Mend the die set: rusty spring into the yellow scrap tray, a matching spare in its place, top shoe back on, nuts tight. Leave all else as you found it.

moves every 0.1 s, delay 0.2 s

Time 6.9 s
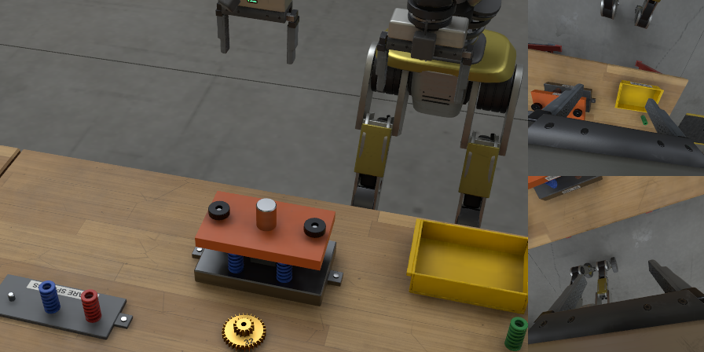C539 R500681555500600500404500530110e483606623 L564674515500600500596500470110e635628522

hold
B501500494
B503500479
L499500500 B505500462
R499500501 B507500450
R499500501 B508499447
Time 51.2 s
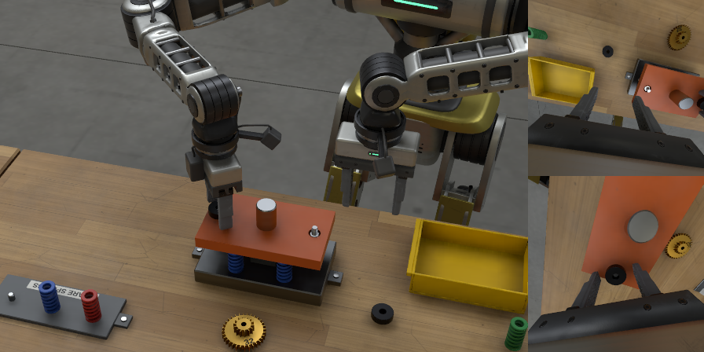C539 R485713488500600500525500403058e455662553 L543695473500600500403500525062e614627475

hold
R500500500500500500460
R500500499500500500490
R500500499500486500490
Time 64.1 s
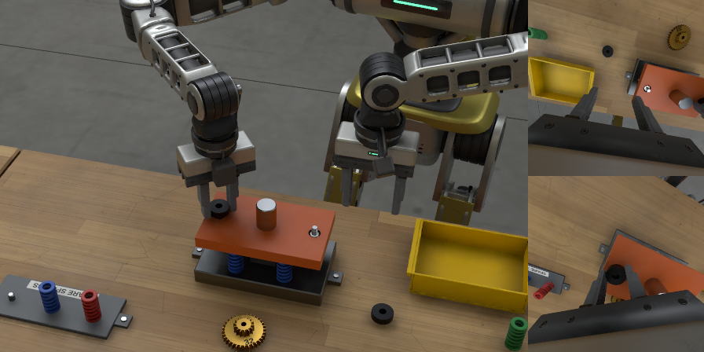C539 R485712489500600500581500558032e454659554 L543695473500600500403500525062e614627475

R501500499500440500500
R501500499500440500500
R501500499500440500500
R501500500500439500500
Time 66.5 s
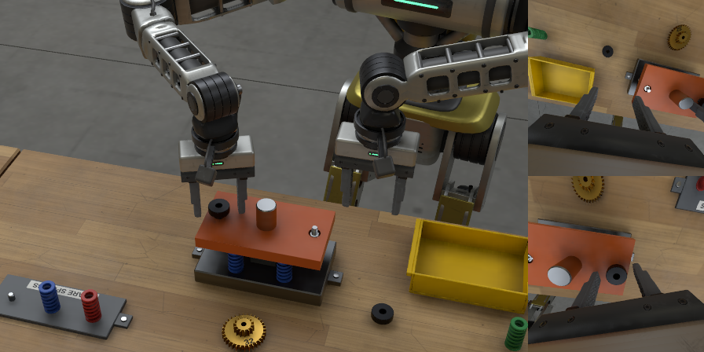C539 R485712488500600500400500499058e454658553 L543695473500600500403500525062e614627475

R500500500500559500500
R500500500500559500500
R500500500500559500500
R500500500500559500500
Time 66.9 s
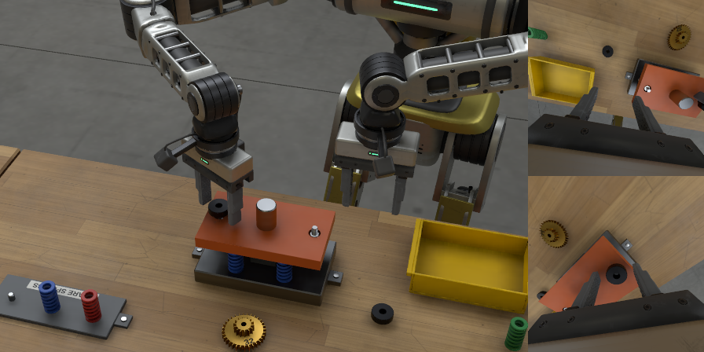C539 R485712488500600500446500584058e454658553 L543695473500600500403500525062e614627476

R500500500500559500500
R500500500500559500500
R500500500500559500500
R500500500500559500500
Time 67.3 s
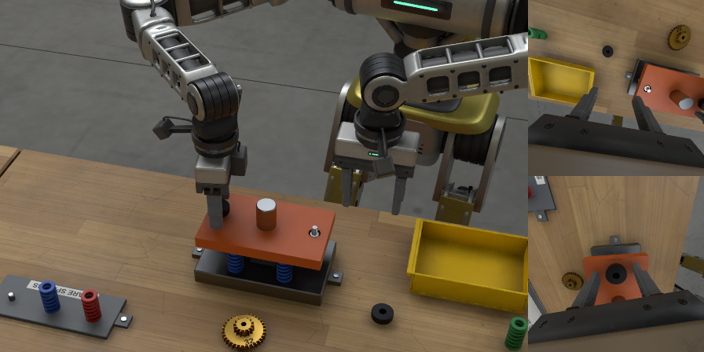C539 R485712488500600500532500595058e454659553 L543695473500600500403500525062e614627476

R500500500500559500500e500499500
R500500500500559500500
R500500500500560500500
R500500500500559500500
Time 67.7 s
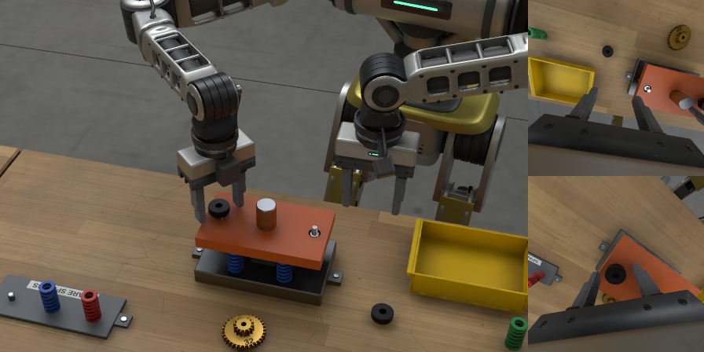C539 R485712488500600500590500544058e454660553 L543695473500600500403500525062e614627476

R500500500500559501500
R500500500500559500500
R500500500500559500500
R500500500500559500500e500499500
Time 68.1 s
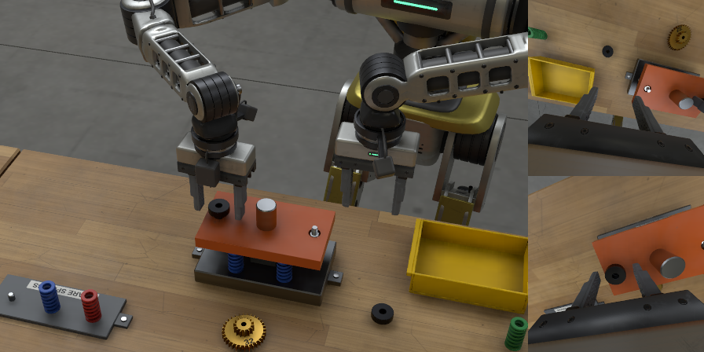C539 R485712488500600500590500457058e454660553 L543696473500600500403500525062e614627475

R500500500500555500460
R500500500500534500460
R500501500500512500460
R500500499500502500490
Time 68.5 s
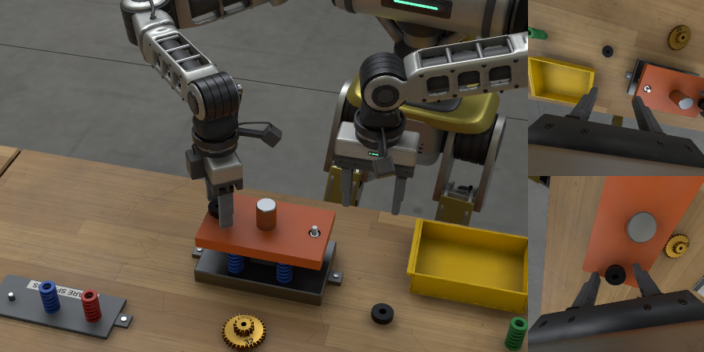C539 R485712488500600500525500403047e454661554 L543695473500600500403500525062e614627475

R500500499500496500490
R500500500500475500490
R500500500500452500500
R500500499500442500500
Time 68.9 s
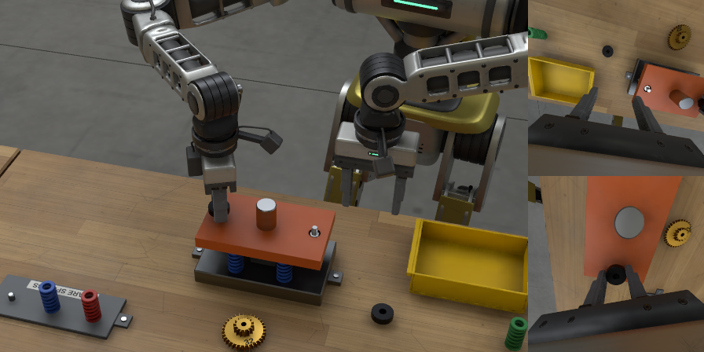C539 R485712488500600500521500402033e454661553 L543695473500600500403500525062e614627475

R500500499500441500500
R500500499500441500500
R500500499500441500500
R500500499500441500500
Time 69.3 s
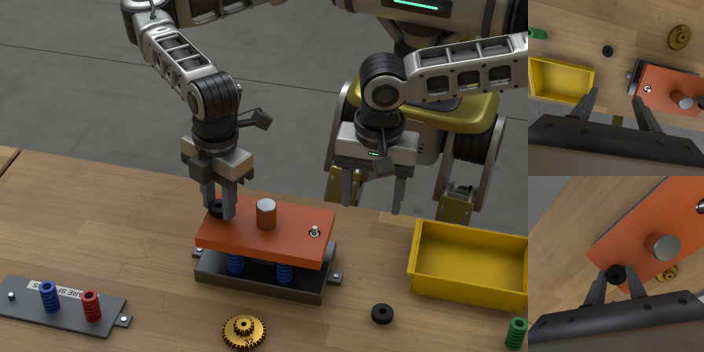C539 R485712489500600500582500443033e454661554 L543695474500600500403500525062e614627475

R501500499500441500500
R501500499500441500500e500495499
R501500499500440500500
R501500499500440500500
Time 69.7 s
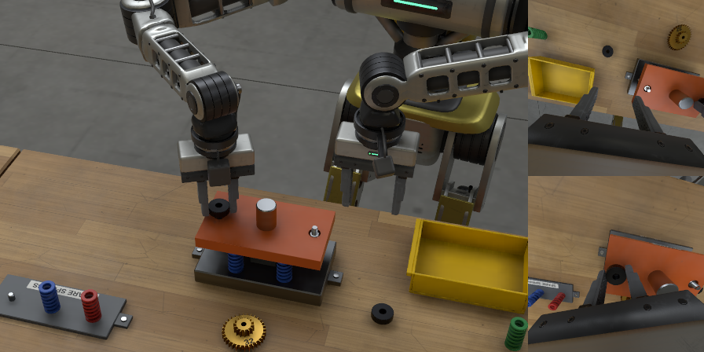C539 R485712489500600500596500529033e454660554 L543695473500600500403500525062e614627475

R501500499500441500500
R501500499500441500500
R501500499500441500500
R502500499500441500500
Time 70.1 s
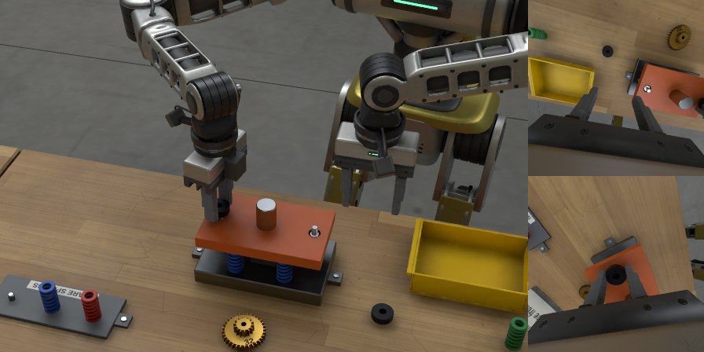C539 R485711488500600500537500593033e454659554 L543695473500600500403500525062e614627475

R502500500500440500500
R502500500500440500500
R501500500500441500500
R501500500500441500500e500495499
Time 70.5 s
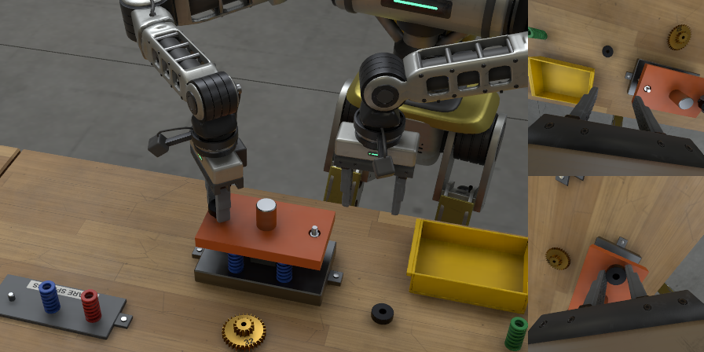C539 R485711488500600500450500587033e454659553 L543696473500600500403500525062e614627475

R501500500500441500500
R501498500500440500500
R501497500500444500500
R500497500500466500500
